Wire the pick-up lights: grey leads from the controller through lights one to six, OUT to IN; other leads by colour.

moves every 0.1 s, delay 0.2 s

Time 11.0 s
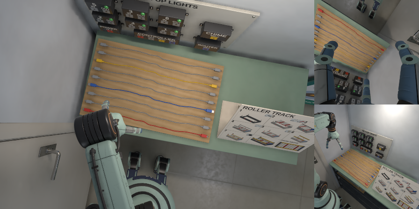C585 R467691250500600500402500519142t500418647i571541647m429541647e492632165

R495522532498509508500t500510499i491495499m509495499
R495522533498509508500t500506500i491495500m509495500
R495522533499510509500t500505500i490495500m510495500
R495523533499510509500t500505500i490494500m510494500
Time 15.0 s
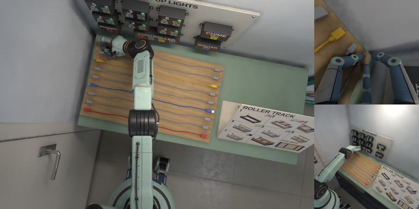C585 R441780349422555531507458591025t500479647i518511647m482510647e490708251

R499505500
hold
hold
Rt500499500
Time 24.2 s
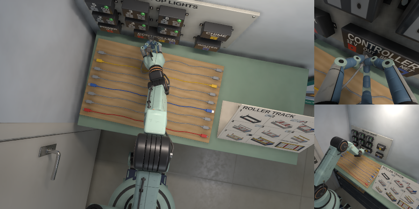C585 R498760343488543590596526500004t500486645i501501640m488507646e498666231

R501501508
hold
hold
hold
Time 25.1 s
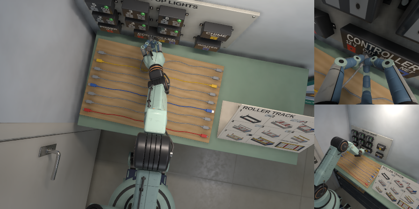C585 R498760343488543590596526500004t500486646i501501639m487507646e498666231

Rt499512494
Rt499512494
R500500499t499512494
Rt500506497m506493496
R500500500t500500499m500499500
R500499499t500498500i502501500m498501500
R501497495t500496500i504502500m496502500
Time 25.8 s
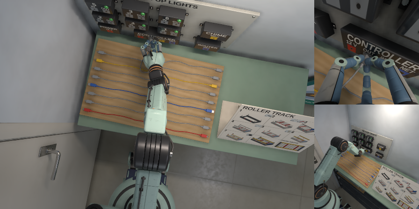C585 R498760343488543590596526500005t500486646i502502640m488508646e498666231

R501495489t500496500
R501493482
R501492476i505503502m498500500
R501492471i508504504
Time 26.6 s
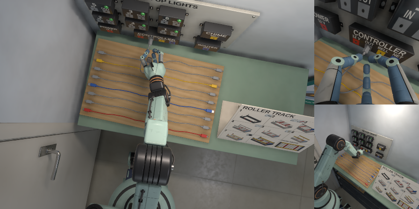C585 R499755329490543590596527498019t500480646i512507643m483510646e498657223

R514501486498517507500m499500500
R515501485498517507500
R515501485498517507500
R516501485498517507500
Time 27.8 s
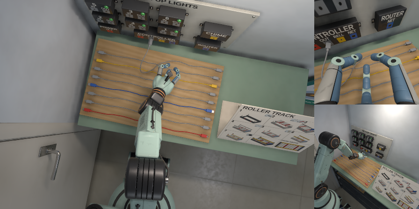C585 R521757311538553576557551436025t500479647i517510646m482510646e494651215

R517503495502517506500
R517503496502518507500
R517503498502518507500
R516503499502517506500
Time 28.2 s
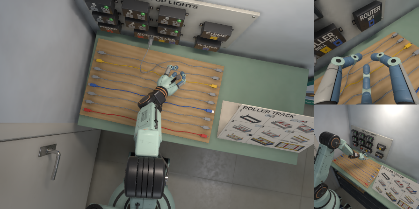C585 R529758308551556565533557425025t500479647i517510646m482510646e494652217

R517503500503517506500
R517503501503518506500
R516503502503517506500
R516504503504517506500
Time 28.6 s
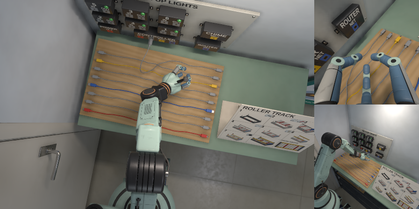C585 R536759307561559552506562422025t500479647i517510646m482510646e494654219

R517504504504518506500
R517504506504518506500
R517504507505517505500
R518505508505517505500
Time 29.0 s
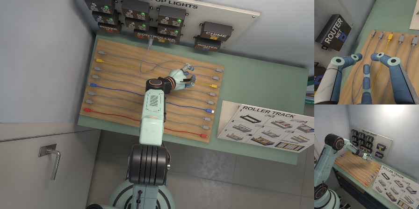C585 R544761308568563538480566427025t500479647i517510646m482510646e496658224

R518505509505517505500
R519505510506517504500
R520505510506517504500
R520505510506517504500
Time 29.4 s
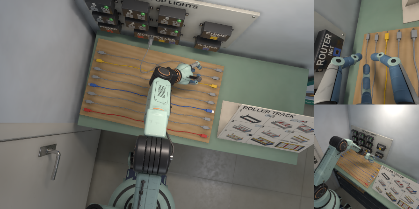C585 R552763311571566524457568440025t500479647i518510646m482510646e499665230

R519505510506517504500
R520506509506517503500
R520507509506517503500
R520508508506517503500
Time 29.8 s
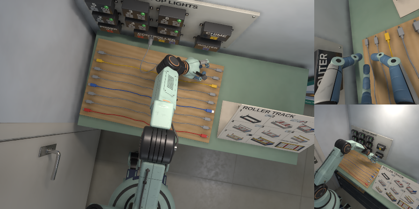C585 R559765314571569513441569458025t500479647i517510646m482510646e503674236

R518510507507517503500
R516512505507516502500
R515512503506515501500
R512511502506514501500
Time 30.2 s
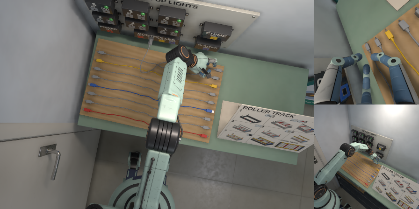C585 R568769317570572501430569481025t500479647i517510646m482510646e507686241

R509510501505512501500
R506508500504509501500
R504506499503506501500
hold
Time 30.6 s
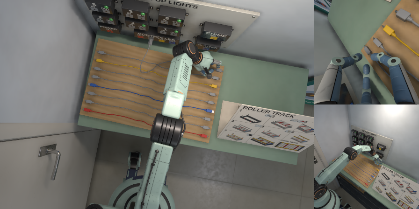C585 R574774318567574491426567506025t500479647i517510646m482510646e511697245

hold
hold
R508504499499501499500
R516509498499502499500
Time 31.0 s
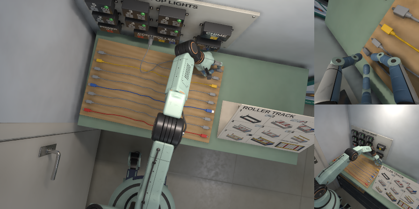C585 R575776318566575490426567512025t500479647i517510646m482510646e512699245

R517512497500502500500
R514511497
R509510498500501500500
R505509500
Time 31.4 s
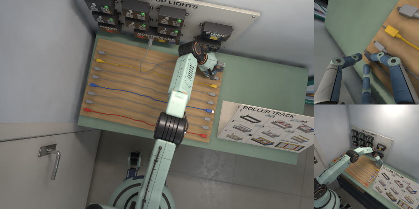C585 R579779317566574488427567513025t500479647i517510646m482510646e514704246

Ri501502501
R501504499i503504501
R500502499i504504502
hold
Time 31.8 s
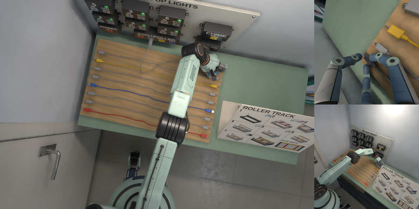C585 R582782317566574487427567514023t500479647i515507645m482510646e516708246

hold
hold
hold
Ri502503501
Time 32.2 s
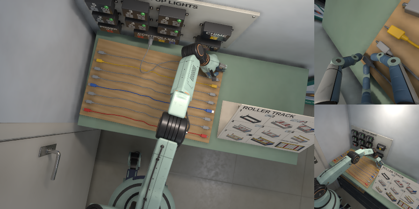C585 R582783317566574487427567514025t500479647i517510646m482510646e516708246

hold
hold
Ri502503501
hold
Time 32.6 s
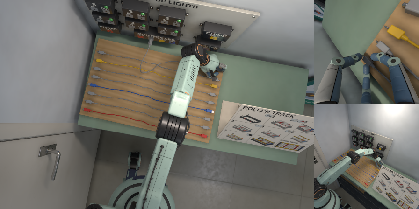C585 R582783317566574487427567513025t500479647i518510646m482510646e516708246

hold
Ri502504501
hold
hold
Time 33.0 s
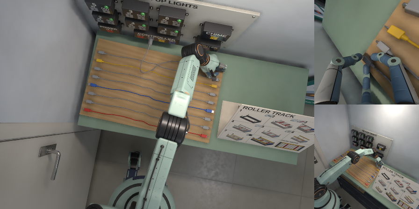C585 R582783317566574487427567513025t500479647i518510646m482510646e516708246

R501501501500494500500
R501501501500490500500i502504501
R501500500501492500500
hold
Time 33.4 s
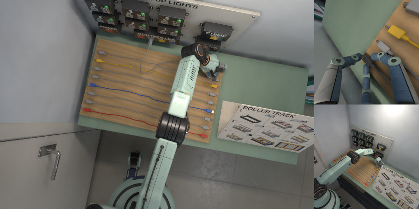C585 R582783317566574489427567511026t500479647i519510646m482510646e516706246

hold
Ri501503501
hold
hold
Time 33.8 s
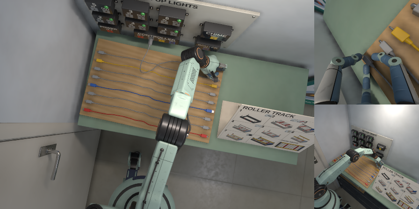C585 R582782317567574494426567506026t500479647i519511646m482510646e516701245

Ri500503501
hold
Rt500504500i498500501m503499501
Rt500506500i496498501m504498501
Ri496498500m504498500
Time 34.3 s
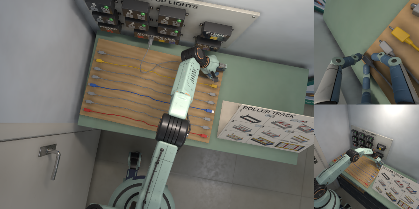C585 R583782317567574494426567506026t500479647i519511646m482510646e516701245

R501501501t500505500i495497500m506497500
Rt500501499i498499499m502499499
Rt500506497i492496496m508496496
Rt500511494i485492491m515492491
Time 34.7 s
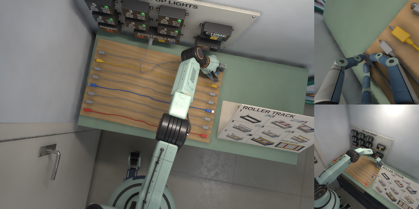C585 R583783317567574494426567506015t500486647i515508647m486508647e516701245

R499497500t500516491i478489486m521488486
R498492500t500512493m521490487
R497488501t500507496
R496487501m521492487
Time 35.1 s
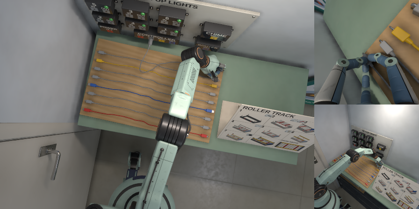C585 R582782317567574494426567506005t500495642i513504645m488504645e516701245

R497490501t500505498
Ri479493488m522492487
Ri478493487m522493486
hold
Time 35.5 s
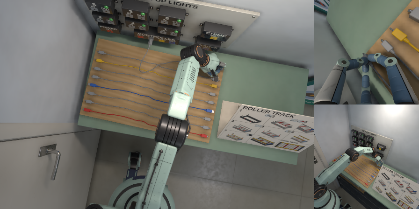C585 R581777318567574494426567506005t500495642i513504645m488504645e515698244

R499500500
R493495500499499500500
R486489500499498500500
R479483496499494499500t500504498i477494487m523493486
R473479492497490499500
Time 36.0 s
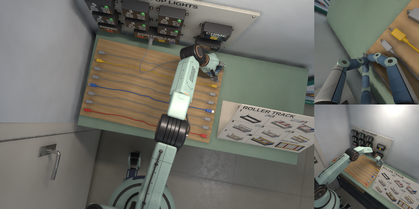C585 R581777318567574494426567506004t500495642i513504645m488504645e514697244

R469476489496486499500
R468475486496483499500m523494486
R466474485496482499500i477495486
R466474485495483498500
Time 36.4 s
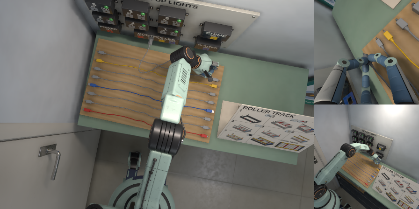C585 R569768315568573501427568493004t500495642i513504645m488504645e508681239

R465474486495483498500t500503498i476495486m524494485
R465475487496483498500
R465476490496483498500t500503499
R465477494496483498500
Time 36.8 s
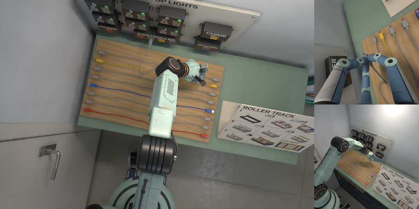C585 R554756309568572516435569469004t500495642i513505645m488504645e500663227

R466479499496483497500t500502499
R467480503496483497500m524495486
R468482507497483497500
R467484511497483497500i476495486m524495485
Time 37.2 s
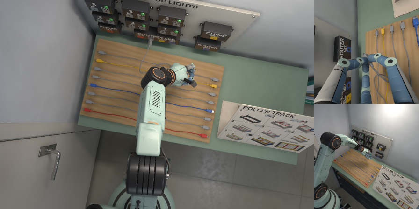C585 R539746307565570529448569449004t500495642i513505645m488505645e494652217

R468486514497483497500
R468487519497482496500t500501500
R467488522498482496500i476496486
R467489524498483496500
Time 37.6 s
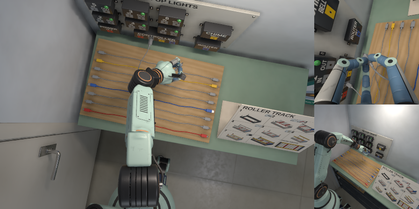C585 R526739311560569540464568436005t500495642i513505645m488505645e490648212

R472491526498483496500
R478494528498482496500
R488497529499484497500t500501500
R496500528500486497500
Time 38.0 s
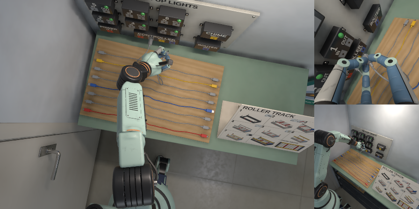C585 R510734322551567554490567426005t500495642i513505645m488505645e487649213

R501502524500489498500
R503503519500491498500t500500501i475496485
R502502512m525496485
R501501504500498500500
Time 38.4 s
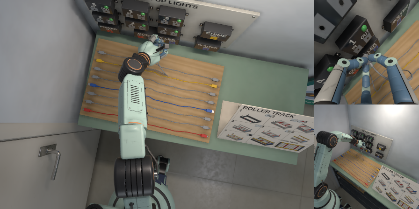C585 R507734334541566562508565425005t500495642i513505645m488505645e487652218

Rt500499500i476497486m524496485
Rt500498501i477497487m523497487
Rt500497501m522497487
Rt500498501i476497486m524496486
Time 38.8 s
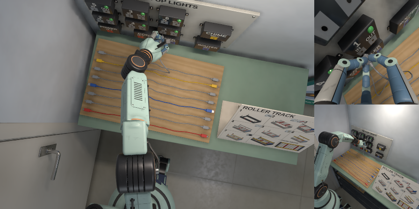C585 R507734337539566564512565425005t500495643i513505645m488505645e488654219

Rt500500501i475496485m525495484
Rt500501500
R501500500500499499500m525496485
R501501500501497499500
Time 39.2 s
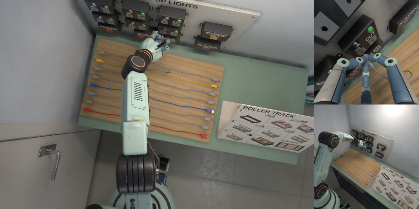C585 R507734337539566564512565425006t500493643i513505645m488505645e488653219

R502501500501495500500i476497486
R502501501501494500500
R502501502501496500500i475497486
R502501502501497500500
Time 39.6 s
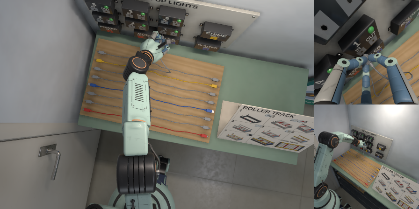C585 R508735337536565566516566426006t500493643i513505645m488505645e489653218

R501501503
R501500503
R501500503
R501500503
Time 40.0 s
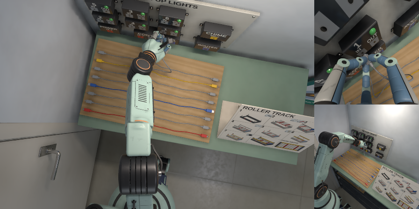C585 R509735339533564569520567428006t500493643i513505645m488505645e490653218

Ri475496485
hold
hold
R500500503
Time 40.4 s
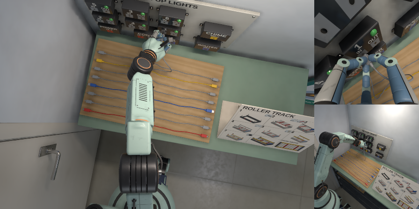C585 R509735339533565569520567428006t500494643i513505645m488505645e490653219

R500500505
R500500506t500499500
R501501506
R501501506
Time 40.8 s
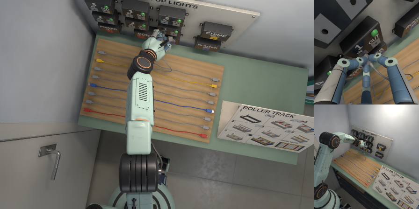C585 R509735340533565569520567428006t500494643i512506645m488506645e490654219

R501501507500500500500
R501501508
R502501508
Rt500509495i481489489m520488488
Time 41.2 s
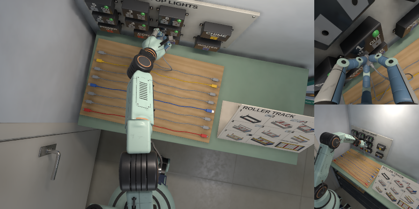C585 R509735341533565568519566428007t500493643i512507645m488507645e490655220

hold
hold
Rt500505496i481490488m522491487
Rt500505497m522492487
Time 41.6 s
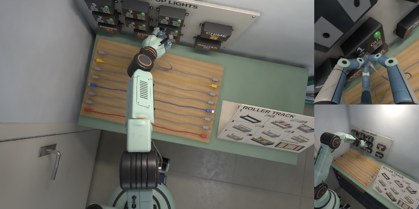C585 R509735342533565568519566428005t500496642i512506645m487505645e490655221

Ri480490488
Rm522493487
R500501501i480491488
R500500499m523493487
R500500499
R500500499m523494487
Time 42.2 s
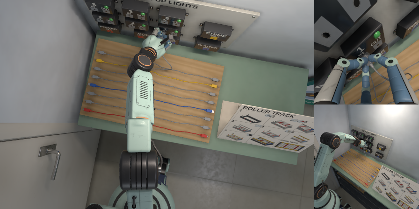C585 R509735342533565569520566428005t500496642i512506645m487505645e490655221

Ri480492488
Rm523495487
Rt500504498i484494492m518496491
R500500500t500501499i494498497m506499497
Rt500499500i501500500m499500500
R499498497t500497500i503502500m497502500
R497496493t500495501i504502500m496503500
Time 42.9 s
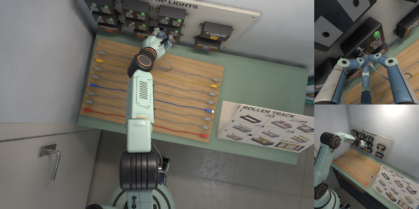C585 R509735342533565569520567428006t500495642i513506645m486504646e490655220

R495493487i503502500
R494491481t500495501m498502500
R493491474t500493502i501502501m499502501
R491492471499499500500t500492503m500502501
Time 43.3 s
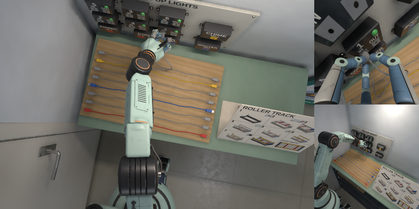C585 R507733337533565569520567428015t500490643i517508645m483507646e489652218

R488496478498494497500t500493503i501502501m500502501
R486501487498489495500t500495502m500502500
R484505491498485494500t500497501
R482505490498484493500
